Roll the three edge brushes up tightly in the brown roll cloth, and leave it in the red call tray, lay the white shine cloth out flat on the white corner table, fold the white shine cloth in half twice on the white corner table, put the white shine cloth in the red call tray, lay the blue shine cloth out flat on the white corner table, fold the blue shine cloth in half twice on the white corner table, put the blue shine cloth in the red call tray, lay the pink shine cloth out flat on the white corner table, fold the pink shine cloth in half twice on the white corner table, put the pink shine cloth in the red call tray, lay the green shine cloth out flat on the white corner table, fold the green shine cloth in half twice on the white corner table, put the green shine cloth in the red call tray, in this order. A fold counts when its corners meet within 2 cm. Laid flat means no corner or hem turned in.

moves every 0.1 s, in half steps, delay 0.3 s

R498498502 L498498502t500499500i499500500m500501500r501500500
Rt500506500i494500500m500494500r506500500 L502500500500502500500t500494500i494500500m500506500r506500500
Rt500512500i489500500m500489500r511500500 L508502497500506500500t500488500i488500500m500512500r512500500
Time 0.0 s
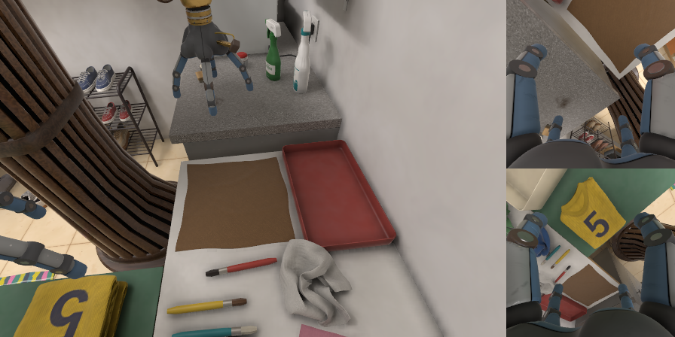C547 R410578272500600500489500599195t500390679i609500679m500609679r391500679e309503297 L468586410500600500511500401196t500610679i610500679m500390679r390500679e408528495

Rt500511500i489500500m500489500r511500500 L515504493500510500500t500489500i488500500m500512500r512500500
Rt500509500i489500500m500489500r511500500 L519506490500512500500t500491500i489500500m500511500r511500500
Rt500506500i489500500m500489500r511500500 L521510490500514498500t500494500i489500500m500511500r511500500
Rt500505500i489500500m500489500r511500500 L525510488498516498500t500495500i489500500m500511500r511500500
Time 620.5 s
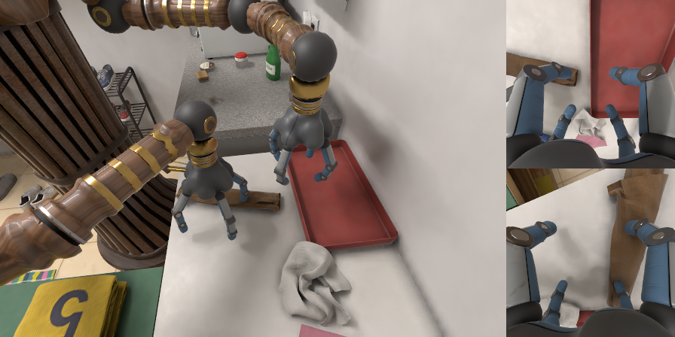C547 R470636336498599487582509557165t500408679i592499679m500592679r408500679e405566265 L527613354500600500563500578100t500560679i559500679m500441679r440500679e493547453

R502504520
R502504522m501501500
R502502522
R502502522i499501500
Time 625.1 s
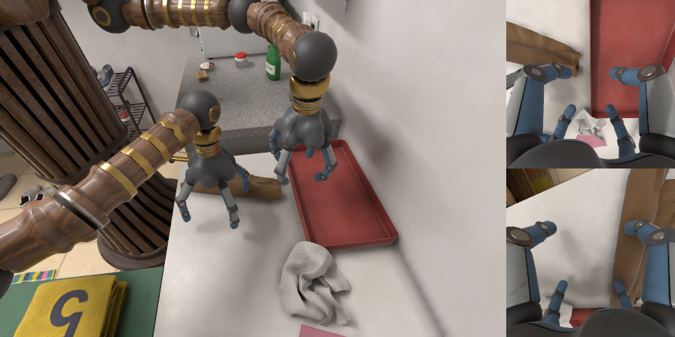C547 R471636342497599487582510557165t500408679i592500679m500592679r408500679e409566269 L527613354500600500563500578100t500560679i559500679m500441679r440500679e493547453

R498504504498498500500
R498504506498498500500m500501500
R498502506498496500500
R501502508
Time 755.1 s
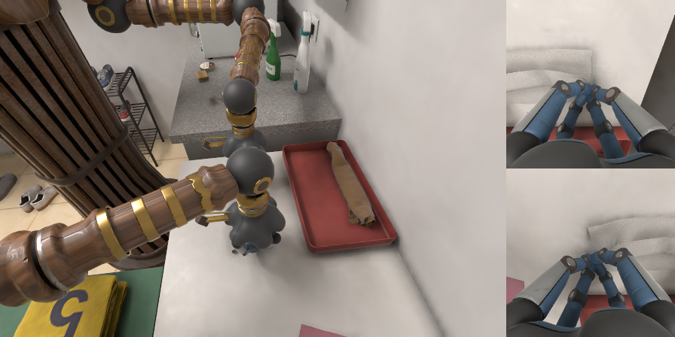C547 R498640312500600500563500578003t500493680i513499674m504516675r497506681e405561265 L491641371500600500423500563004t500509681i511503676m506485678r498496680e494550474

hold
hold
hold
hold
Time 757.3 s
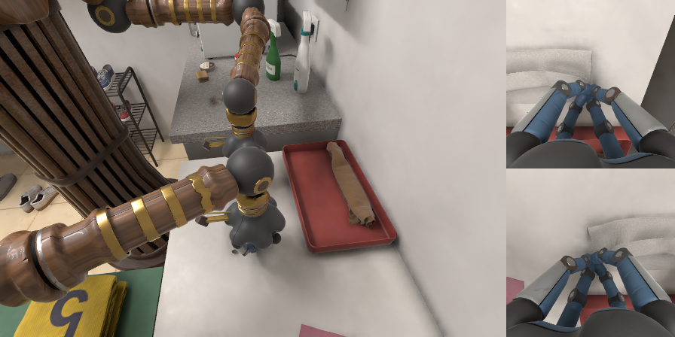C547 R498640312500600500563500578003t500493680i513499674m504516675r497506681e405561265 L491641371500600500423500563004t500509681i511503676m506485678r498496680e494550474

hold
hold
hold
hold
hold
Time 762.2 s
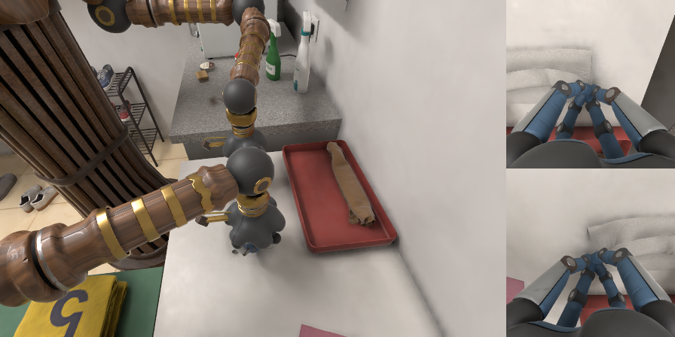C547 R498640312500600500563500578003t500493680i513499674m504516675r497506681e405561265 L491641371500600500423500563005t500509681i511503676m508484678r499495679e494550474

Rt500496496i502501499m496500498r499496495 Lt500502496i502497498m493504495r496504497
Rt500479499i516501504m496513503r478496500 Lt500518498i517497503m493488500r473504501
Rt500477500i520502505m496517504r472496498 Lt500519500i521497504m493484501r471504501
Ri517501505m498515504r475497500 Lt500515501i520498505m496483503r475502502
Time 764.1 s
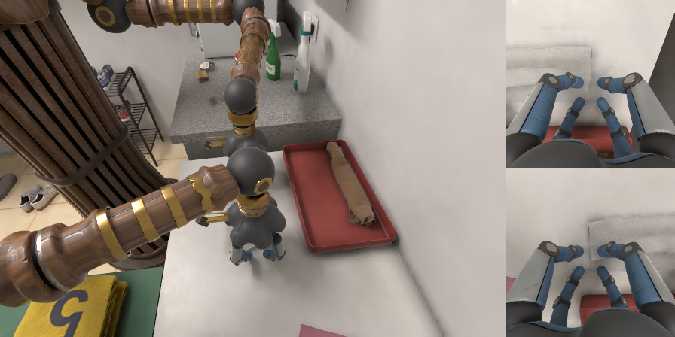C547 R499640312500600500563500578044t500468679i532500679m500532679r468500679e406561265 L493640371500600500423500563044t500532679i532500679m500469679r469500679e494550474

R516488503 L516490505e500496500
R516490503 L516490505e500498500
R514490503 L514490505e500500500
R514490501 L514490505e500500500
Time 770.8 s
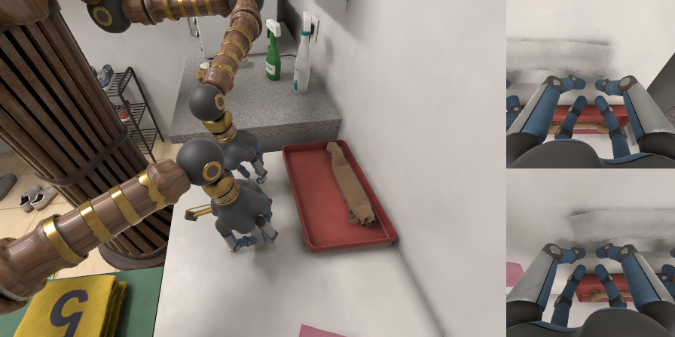C547 R499635319530595503560479577026t500477679i523500680m500523680r476500680e393565258 L495635366529596503425521563025t500522679i523500679m500477679r477500679e494540463

R495496492499500514500t500511495i485500492m500485492r515500493 L493498511499500514500t500485492i478500487m500522487r522500487
R495496492499500514500t500499502i504500503m500504503r496500503 L493498513497500514500t500502501i502500501m500498501r498500501
R495496492497500514500t500497502i503500502m500503502r496500502 L491498511497500514500t500500501i500499500m500501500r501500500
R494496494497500514500i504501503m500504503r495501503 L493496511499500514500t500506504i509499506m500491506r491499506
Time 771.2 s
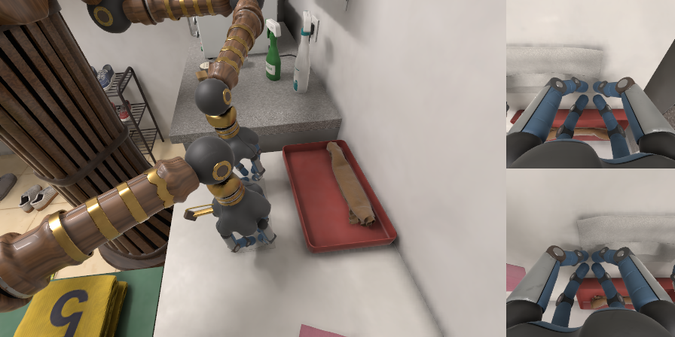C547 R498635316521598502562485577011t500483676i514500675m500514675r485500675e396562259 L493635368520598503424514563011t500516676i515500675m500486675r486500675e494541467

R494498494499500514500t500497501i505500502m500505502r496500502e525484512 L495496510499500514500t500501500i501500501m500500501r499500501
R495498492499500512500 L495498508499500512500t500504502i505500503m500494503r494500503
R496496496499500510500i504500502 L495500508499500510500i503500502r497500502
R496496496499500510500r499500501 L495500508499500510500
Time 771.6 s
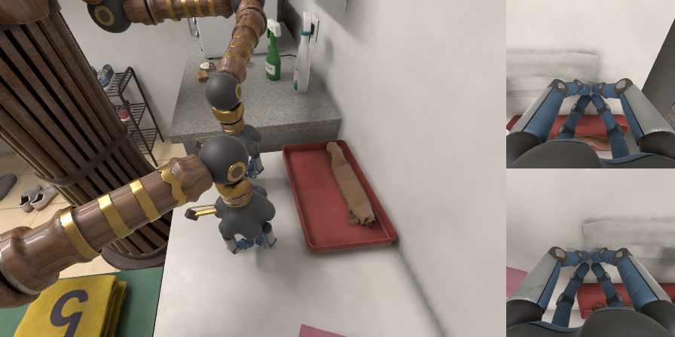C547 R496635314510599501563493578013t500483677i515500677m500515677r483500677e400559261 L491635370510600501423507563013t500517677i516500676m500484677r484500677e494543471

R496498496499500508500 L495498508499500508500
R496498498498500506500
L496498502500500502500
hold
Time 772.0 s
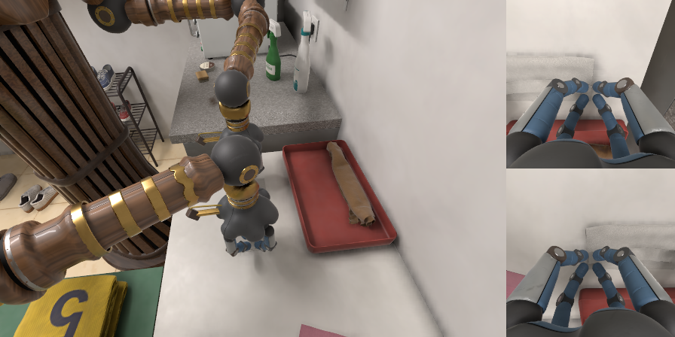C547 R496635313502600501563498578020t500480678i520500679m500520678r480500678e403557262 L490635371502600500423501563020t500520679i519500679m500481678r481500679e494546474

hold
hold
R498504502 L498504502
R496508502500500498500 L496508502500500498500e502498496
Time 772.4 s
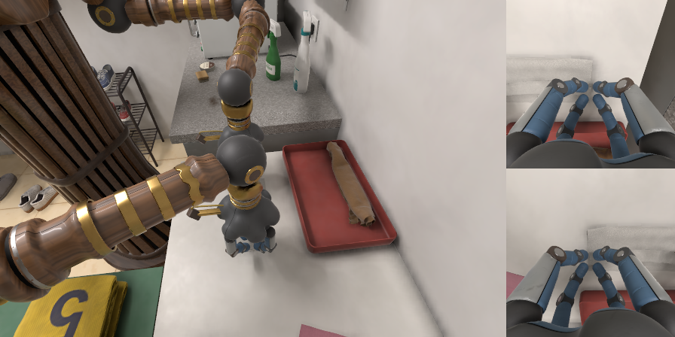C547 R495635313500600500563500578020t500480678i520500679m500520678r480500679e403557263 L489635371500600500422500563020t500520679i520500679m500480678r480500679e494546474

R492512501500500496500e502508502 L494512502500500496500e500500494
R490514501500500494500e492514497 L492514503500500496500
R492514501e494516498 L492516503500500496500
R494514500 L494514502
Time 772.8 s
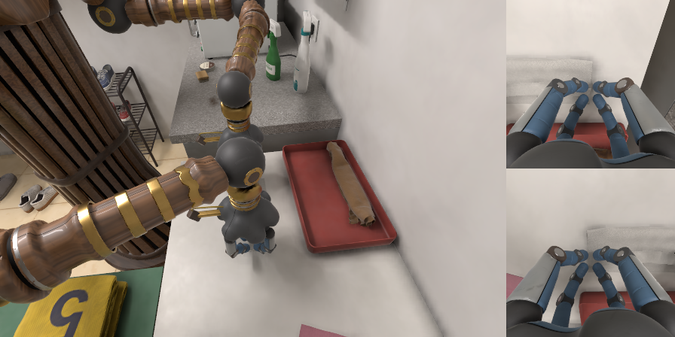C547 R495637312501600500563499578020t500480678i520500679m500520678r480500679e402558262 L489637371502600500422501563020t500520679i520500679m500480678r480500679e494545473

R498510502500502498500 L498510502
R498510502 L498510502
R498508502 L498508502
R498506502 L498506502
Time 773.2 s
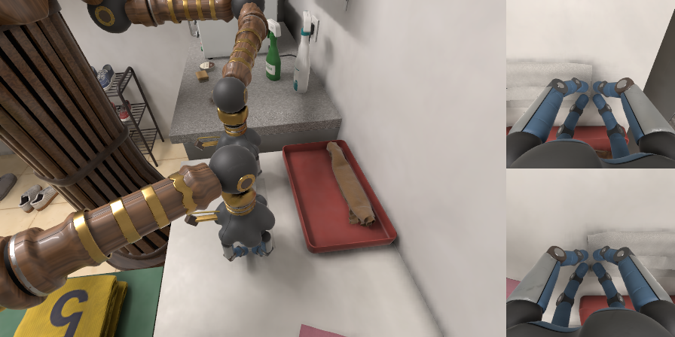C547 R494640312503600500563498577020t500480678i520500679m500520678r480500679e400560261 L488640371503600500423502563020t500520679i520500679m500480678r480500679e494547473

R498504502 L498504502
R498502502 L498504502
hold
hold
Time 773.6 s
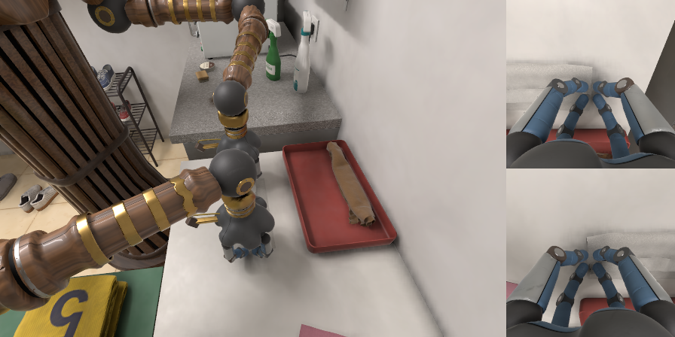C547 R494642312504600500564498577020t500480678i520500679m500520678r480500679e400561262 L488642371503600500423502563020t500520679i520500679m500480678r480500679e494548473

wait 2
R500500502 L500500502
L500502502
L498502502
R498500502 L498502502
Lm500500501
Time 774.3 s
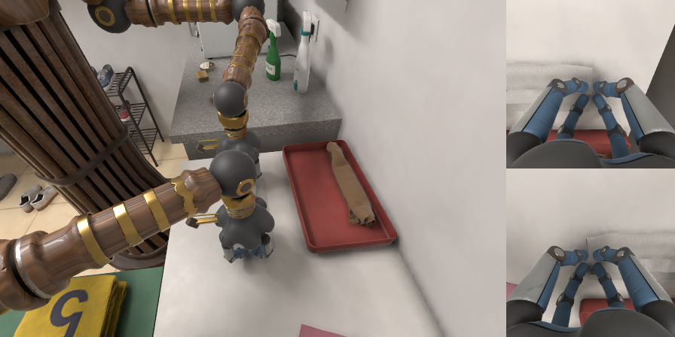C547 R494642312504600500564498577020t500480678i520500679m500520678r480500679e400562262 L488642371503600500423502563020t500520679i520500679m500480678r480500679e494549473

R500500500t500498500i503500500m500503500r498500500 L500502504t500502500i504500500m500497501r497500500
R502500498 Lm501496501
R502500498t500495501i507500500m500506501r495500500 L502502506t500505501i507500501m500493501r495500500
R504500500m500506501 L503502508t500504500i507500501m500492501
R504500500t500495500i509500500m500509501r495500500 L503502508t500505500i509500501m499489501r495500500
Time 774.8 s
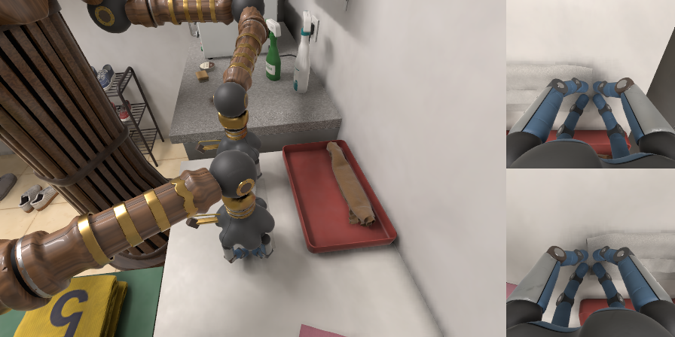C547 R494642312504600500564498577021t500479678i520500679m500520678r480500679e400562262 L488643371503600500423503563021t500521679i520500678m500480678r479500679e494549473

R504500498i508500501m500508501 L502502506i508500501m499490502
R502500498t500496500i509500501m500510501r495500500 L502502506t500504500i510501502m499489502r495500500
R502500498t500497500i507500501m499509501 L503500508t500504500i509501502m499490502
R504500498t500495500i508500501m499510501r495500500 L503500508t500505500i511501502m498488502r495500500
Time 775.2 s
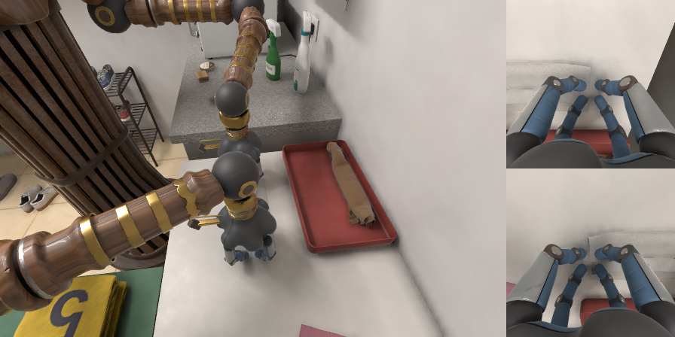C547 R495643311504600500564498577032t500474679i526500678m500526678r475500679e401562262 L489643372503600500423503563032t500526679i526499678m501474678r475500679e494549474

R504500500i507499501m499509502 L502502506i510502502
R504502500t500495500i508499501m499509502r495500500 L502502506t500504500i511502501m499490501r495500500
R504502498i507499501m499508502 L502502506t500503500i510502502
R504500498t500495500i509499502m498511502r495500500 L502504506t500505500i511502502m499491501r495500500
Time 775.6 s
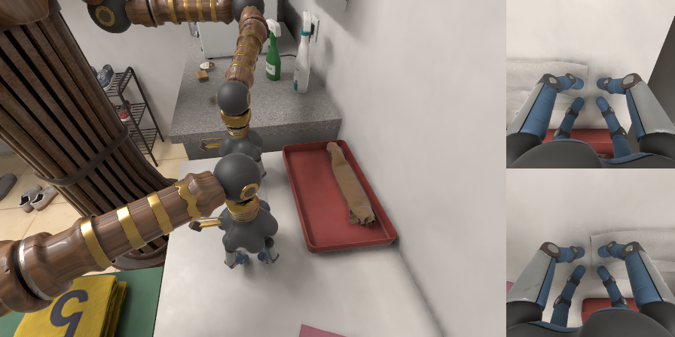C547 R496643311504600500564498577045t500469679i533501678m501533678r470500679e401562262 L490643373503600500423503563045t500531679i532499678m500466678r470500679e494549475

R504500498i508499502m497510502 L502504506
R502500498t500495500i510498501m498510501r495500500 L503502508t500505500i511502502m499492501r495500500
R502500498i509498501 L503504508m499494501
R504502498t500496500i510498501m498508500r495500500 L502504506t500505500i511502502m499493501r495500500
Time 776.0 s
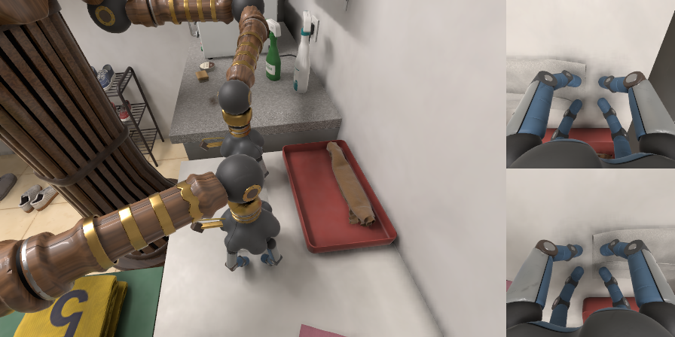C547 R497643310504600500564497577057t500464679i538501678m500540679r465500678e402562263 L491643374503600500423503563057t500536679i539500678m500459679r465500679e494549476

R504500498t500497500i508499502m499502500 L500502506t500503500
R504500498t500495500i509499502m501499500r495500500 L501502508t500505500i511501502m499493501r495500500
R502502498m501496500 L500504506t500503500
R502502500 L500504506m500498500
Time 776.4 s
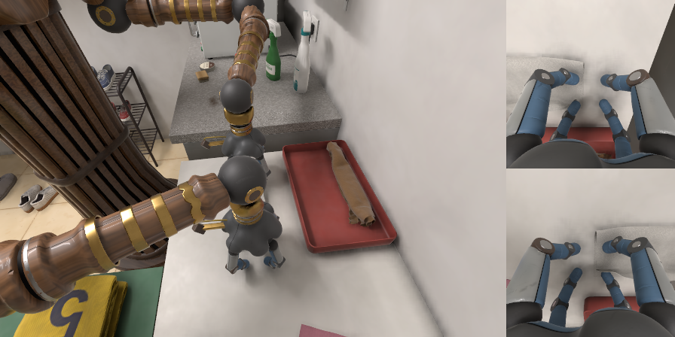C547 R498643309503600500564498577070t500459679i545500678m499549679r460500678e402562263 L492642375503600500422503563068t500541679i544500678m500454679r460500679e494549477

Ri504499501 L500502504m501504499
R498502502 Li505501502m501506499
Ri502500502r499500500
Ri501500502 Li503501502m500503500
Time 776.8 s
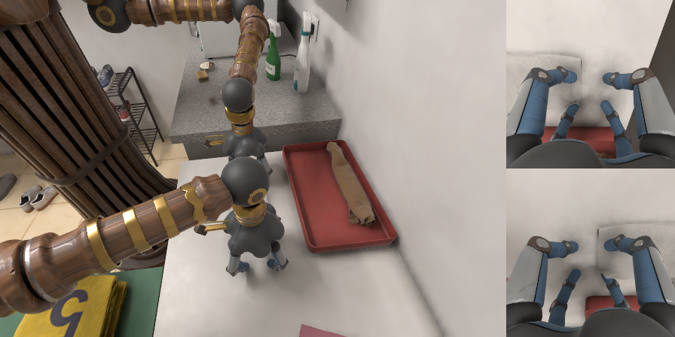C547 R499643308503600500564498577071t500455679i549499679m500545679r456500679e403562263 L492642376503600500422503563076t500545679i549500679m499449680r456500679e494549478

Ri500500502 Li502501502
Li501501501
Ri500500501 Li501501501
R500502500t500494500i506500501m500506500r494500500 Lt500506500i507501501m500494500r493500500
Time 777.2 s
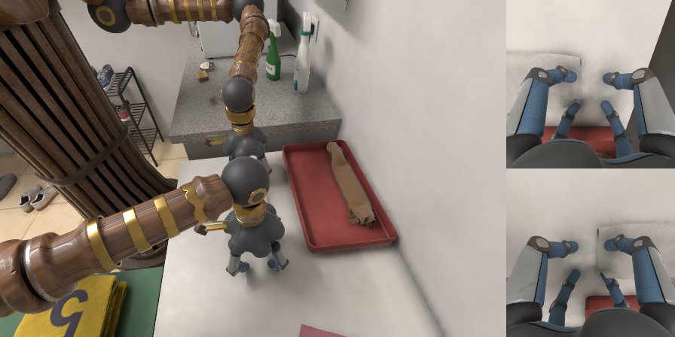C547 R499642309503600501564498577070t500455679i548500679m500545679r455500679e403562263 L492642376503600500422503563070t500545679i548500679m500455679r456500679e494549478

Rt500488500i513500500m500512499r488500500 L500504504t500512500i514501500m500489500r488500500
R502502500t500487500i518500500m500514500r486500500 L500504506t500514500i520501500m500486500r486500500
R502502498t500491500i518500500 L500502506i520500500m500490500
R502502498i515500500 L501502508i516500500
R502502498i511500500 L501502508
R504502498i507500500 L503502508i505500501
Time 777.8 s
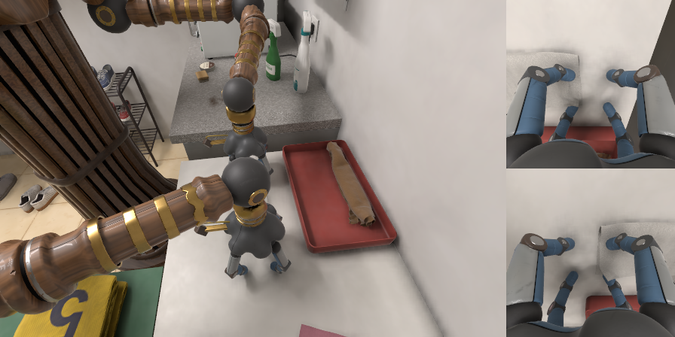C547 R499642308503600500564498577094t500443679i557500679m500557679r443500679e403562263 L492642377503600500422502563094t500557679i559501678m500444679r444500679e494549479

R504500498i503500501 L503502508i502500501
R504500498i500500501 L503500508i499500501
R504500498i498500501 L502502506i496500501
Ri495500501 L504502506i493500501
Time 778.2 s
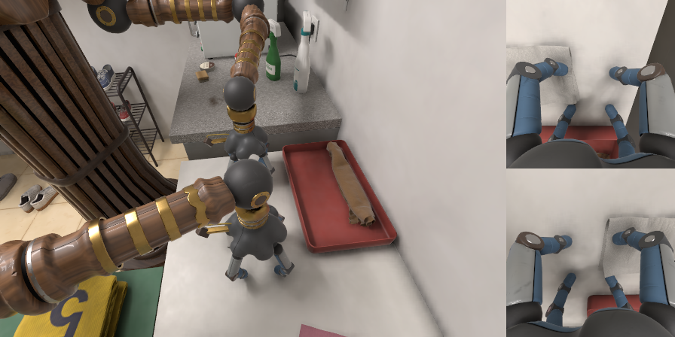C547 R500643307503600501564498577099t500440679i568500678m500559679r440500679e403562263 L493642378503600500423503563100t500560679i569500678m500440679r441500679e493549480

R502500500i493500501 L504502506i492500501
R504498500i492500500 L504500506i492500500
R504494502i493500500 L504496504i492500500
R502488502i494500500 L502490502
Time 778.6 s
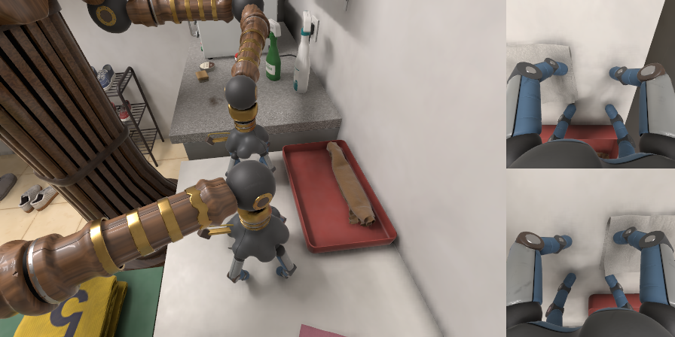C547 R501642306503600501564498577099t500440679i567500679m500559679r440500679e404562264 L494642379503600499423502563100t500560679i567500679m500440679r441500679e493549481

R502482502 L500482502i495500500
R500478502t500505500i495500500m500494500r505500500 L500476502500500498500t500495500i495500500m500506500r506500500
R500476506500500498500t500511500i491500499m500488499r511500500 L500474502498500498500t500489500i491500500m500512500r511500500
R499472508500500496500t500512500i487500499m500487499r512500500 L500472502496500498500t500488500i487500500m500512500r512500500e501482508
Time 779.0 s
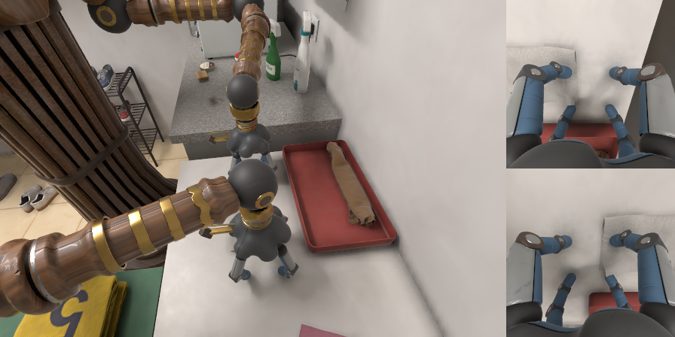C547 R502641306503600500564498577099t500440679i559500679m500559679r440500679e404561264 L495641379503600500422502563100t500560679i559500679m500440679r441500679e493548481

R499470510500498494500t500512500i487500500m500488500r512500500 L500468504494500496500t500488500i487500500m500512500r512500500
R499468512502498494500t500510500i489500500m500490500r511500500e498484496 L498464504492500495500t500498500i498500499m500502499r502500499
R497466514502500494500t500505498i494500498m500493498r507500498 L498462504492500495500t500494498i491500497m500510497r510500497
R497464516501500492500t500501500i498500500m500499500r501500500 L498462504490502495500t500498500i497500500m500503500r503500500
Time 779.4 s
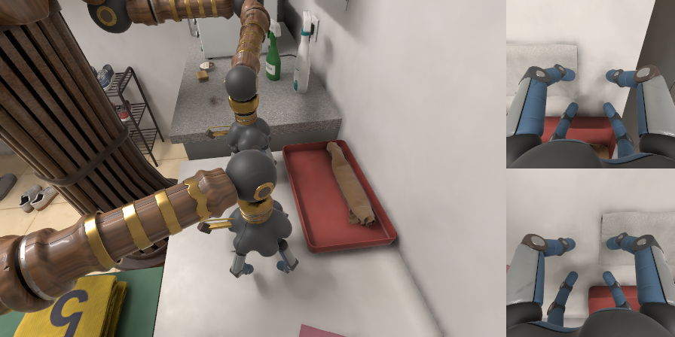C547 R502635307506600500563497577077t500452679i549500679m500548678r450500679e403559263 L495635379505600498423505563078t500549679i548500679m500451679r451500679e493544484

R497466516501500490500t500501500i498500500m500499500r501500500 L498462504490502495500t500496501i496500501m500503501r503500501
R497470514501500492500t500508498i488500497m500489497r511500497 L498464504490500495500t500498501i499500501m500502501r502500501
R497472512500500494500t500501500i499500500m500499500r501500500 L498468504492500495500t500497499i495500498m500505499r505500499
R497478512500500494500t500502499i497500499m500497499r503500499 L498474504494500496500t500489496i483500494m500517494r516500494e497490514
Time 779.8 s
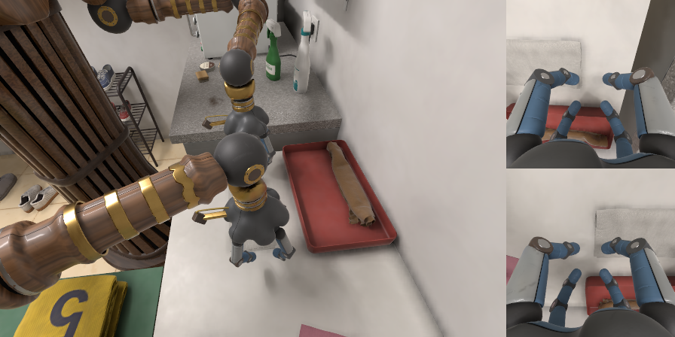C547 R502628310512599501563492578064t500458678i541500678m500541678r458500678e401556261 L495627379509599491423513563065t500543678i541500678m500458678r458500678e492541490

R499482510502498494500t500497502i505500502m500504502r496500502 L498480504494500498500t500498499i497500499m500502499r502500499e497490510
R498488506 L498488502496500498500t500495499i494500498m500506498r506500498e498500506
Lt500505502i509500503m500492503r492500503e500506500
Lm500494503r494500503
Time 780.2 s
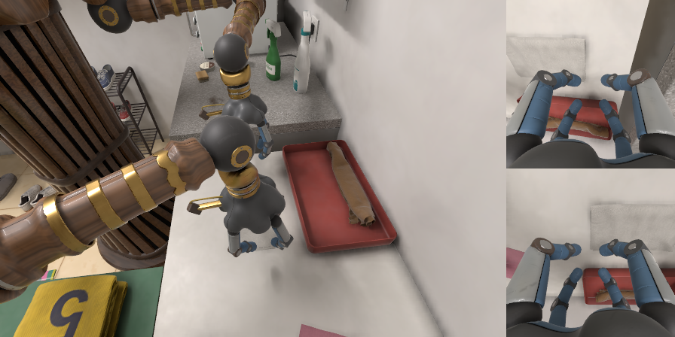C547 R502623312517599501562489578056t500462677i537500677m500537677r462500677e399554260 L495620380512598485424519562049t500536677i532500676m500467676r467500676e491538494

Li507500503
hold
hold
hold
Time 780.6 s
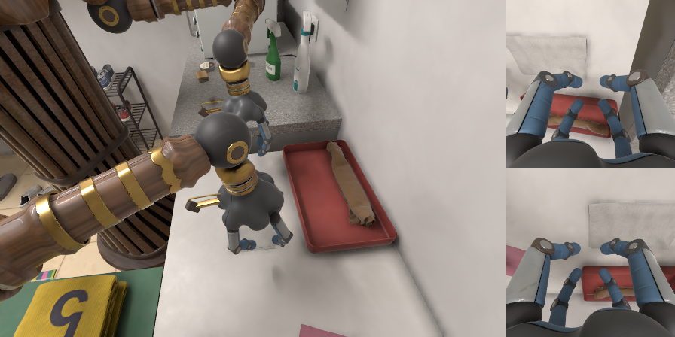C547 R502622313518598502562488578059t500460679i539500679m500539678r460500679e399554260 L495620380513598484424520562058t500539678i538500678m500462678r462500678e491538495

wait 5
R497500510500502498500t500503500i498500500m500498500r502500500 L498496504498500500500
R494504523500502496500t500505500i495500500m500496500r504500500 L498494506
R490508531500500494500t500505500 L497492510496500498500
R489510537502500494500t500505500i495500500m500496500r504500500 L497492512494500498500
R487512543501500492500t500504500i496500500m500496500r504500500e504510504 L497490512494500498500
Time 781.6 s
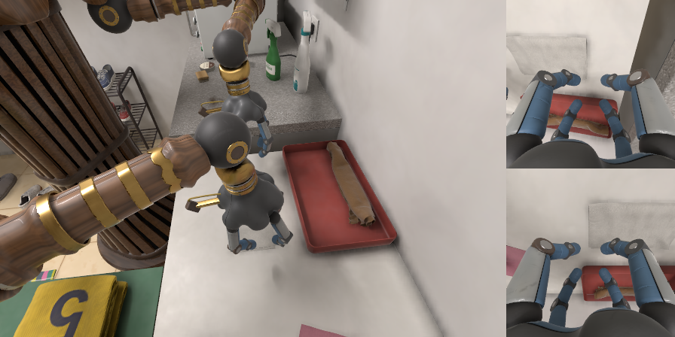C547 R502622314518598502562487577057t500462679i539500679m500538679r461500679e399555260 L495619380513598483424520562060t500540678i540500679m500461679r461500679e491539496

R488512547501500492500t500501500i499500500m501500500r501500500e504510504 L497490512494500498500
R488514547501500492500t500504498i494500498m500494498r506500498 L497488514494500498500
R488516549501500490500t500501500i499500500m500498500r502500500 L497488514494500500500
R488516547501500490500t500503499i496500499m500497499r503500499 L497490514494500500500
